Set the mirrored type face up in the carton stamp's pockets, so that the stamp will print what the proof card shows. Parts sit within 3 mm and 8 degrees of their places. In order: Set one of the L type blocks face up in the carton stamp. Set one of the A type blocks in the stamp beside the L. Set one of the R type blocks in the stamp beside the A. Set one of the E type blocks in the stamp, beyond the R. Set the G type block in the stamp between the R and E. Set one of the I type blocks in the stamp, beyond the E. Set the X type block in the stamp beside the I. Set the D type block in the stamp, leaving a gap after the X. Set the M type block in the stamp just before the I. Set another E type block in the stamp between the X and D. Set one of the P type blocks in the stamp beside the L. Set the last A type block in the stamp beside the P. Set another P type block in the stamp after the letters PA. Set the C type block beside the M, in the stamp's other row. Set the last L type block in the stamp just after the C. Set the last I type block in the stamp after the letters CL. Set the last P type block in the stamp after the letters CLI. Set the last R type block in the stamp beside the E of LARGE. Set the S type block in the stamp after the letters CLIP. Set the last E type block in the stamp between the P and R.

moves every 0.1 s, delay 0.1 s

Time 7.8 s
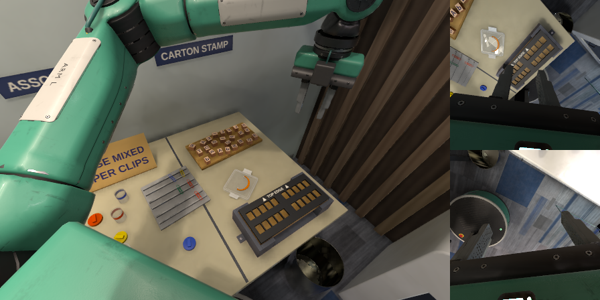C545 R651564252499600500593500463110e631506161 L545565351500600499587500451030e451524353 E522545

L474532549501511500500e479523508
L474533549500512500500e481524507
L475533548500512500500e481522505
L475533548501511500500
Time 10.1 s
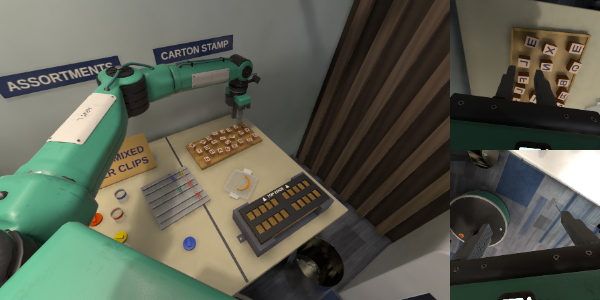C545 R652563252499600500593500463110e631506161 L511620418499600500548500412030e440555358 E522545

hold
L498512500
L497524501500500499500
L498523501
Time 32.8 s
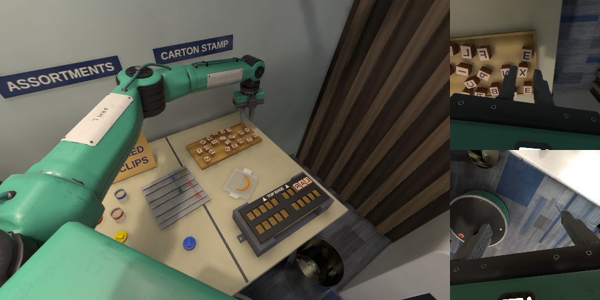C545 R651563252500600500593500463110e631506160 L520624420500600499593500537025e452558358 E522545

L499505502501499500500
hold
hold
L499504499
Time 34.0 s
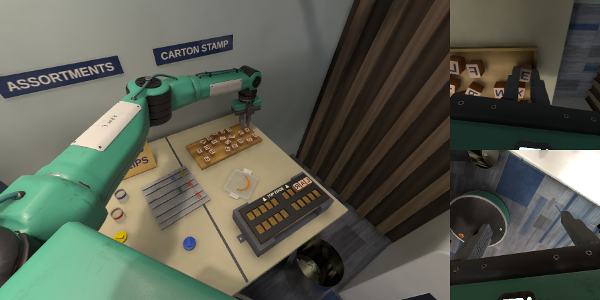C545 R651563252499600500593500463110e631506161 L520631421500600500592500539016e454562358 E522545

L499498500
L499488500
L500477498e499486500
L501471491500506500500
L502472483500515500500
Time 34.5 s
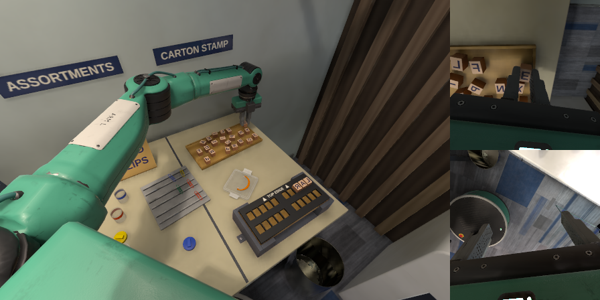C545 R651564252499600500593500463110e631506160 L520626421500600500592500538016e452558358 E522545

L506475470500527500500
L510478459500538500500
Re501500502 L511482452499545500500e484489500
L511486449499548500500e488491500
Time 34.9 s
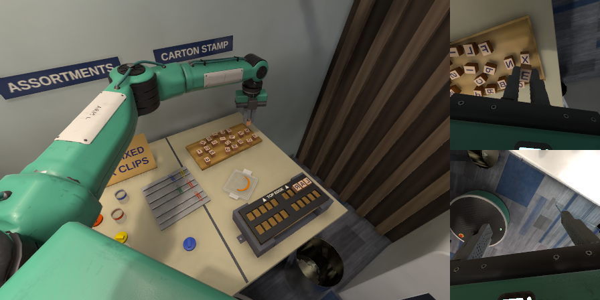C545 R651564252499600500593500463110e631506161 L524616407500600501600500495016e444552358 E522545

L512489448499549500500e490493499
L512491448499549500500e496496500
L512492448499549500500e500495500
L512494448499549500500
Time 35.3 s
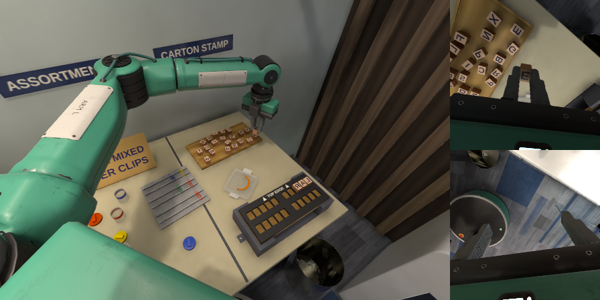C545 R652564252499600500593500463110e631506161 L530611386500600500572500431016e441549358 E522545

L512496447499549500500
L512496448500548500500
L512497448500548500500e510498500
L512498448500548500500e514498500
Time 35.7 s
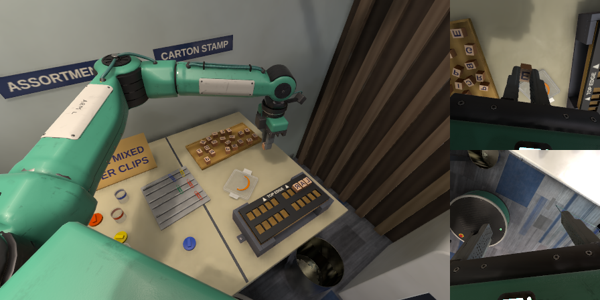C545 R651564252499600500593500463110e631506161 L535610364500600500509500400016e443549358 E522545

L512499448499549500500e516500500
Re502502502 L512501449499549500500e520502499
L511502451500546500500e520503499
L510504455500541500500e523504498
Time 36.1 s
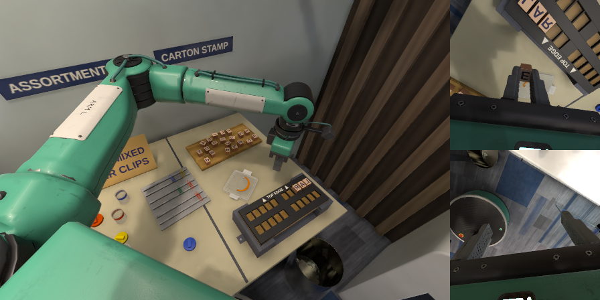C545 R651564252500600500593500463110e631506161 L541610343500600500441500419016e451549358 E522545

L508505466500530500500e517504499
L505507477499519500500e512504499
L501504488e507502499
L499501496500502500500e501502500
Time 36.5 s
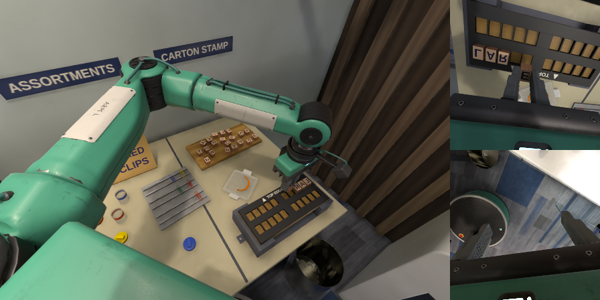C545 R651564252499600500593500463110e631506161 L544613330499600500415499448016e456550358 E522545

hold
hold
L499505501
L499511501500499499500
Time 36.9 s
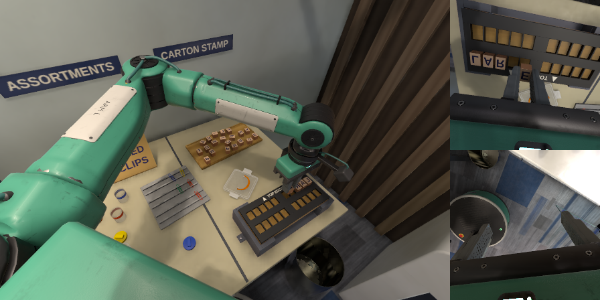C545 R651563252499600500593500463110e631506161 L544612330499600500414500448016e456550358 E522545

L499512500
L499510500
L499510499
L499511499
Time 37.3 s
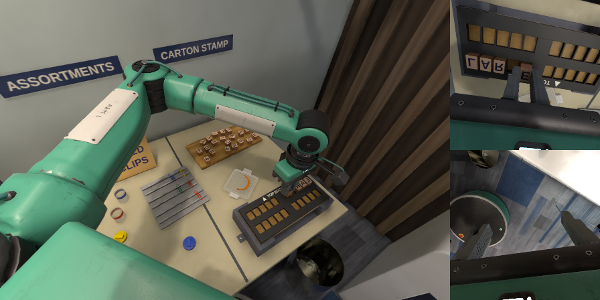C545 R651563252499600500593500463110e631506161 L544617330500600500415500447016e456553358 E522545

L499510500
L499509500
L499508500
hold
